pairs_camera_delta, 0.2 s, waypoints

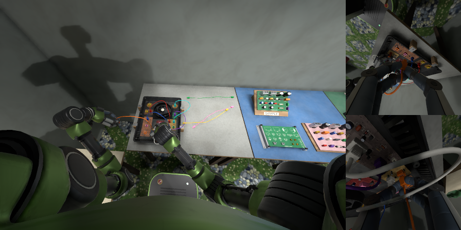R -128 118 803, -54 29 79, -51 64 -58, 0, tips 0 -11 147, 12 10 144, -12 -3 137. L -315 31 689, 54 31 78, -45 -68 58, 0, tips 0 9 147, 12 -11 143, -12 1 138. Base. Camera 802, 0 -52 -85

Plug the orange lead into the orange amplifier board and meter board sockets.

R: position x=+1 y=+5 z=+6 rotation rx=-0.1 ry=+2.4 rz=+3.8 thumb thumb_x=+0 thumb_y=+20 thumb_z=-9 index index_x=+0 index_y=-25 index_z=-14 middle middle_x=+0 middle_y=-3 middle_z=-2 | L: position x=+0 y=+0 z=+0 thumb thumb_x=+0 thumb_y=-21 thumb_z=-11 index index_x=+0 index_y=+23 index_z=-12 middle middle_x=+0 middle_y=+4 middle_z=-2 | base forward=+0 left=+0 turn_left=+0.0
